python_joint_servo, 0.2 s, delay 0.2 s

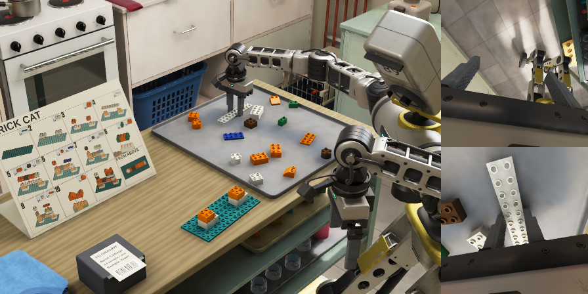R joints 74 72 -74 46 -95 87 -73, 409 -645 17, 0 -1 -100, 73 -69 1, 31. L joints 5 121 18 106 127 -101 24, 319 377 283, 0 0 -100, 0 -100 0, 110. Torso joints 310. Base. Camera 631 1316 1081, -7 -85 -52, -100 9 0
right.servo_j([1.298, 1.249, -1.287, 0.800, -1.653, 1.525, -1.274])
right.gripper.move(0.031)
left.servo_j([0.085, 2.110, 0.322, 1.849, 2.214, -1.769, 0.411])
left.gripper.move(0.110)
torso.move(0.310)
base.move(0.000, 0.000, 0.000)

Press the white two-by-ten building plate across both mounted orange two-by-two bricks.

right.servo_j([1.329, 1.260, -1.281, 0.819, -1.669, 1.560, -1.266])
right.gripper.move(0.000)
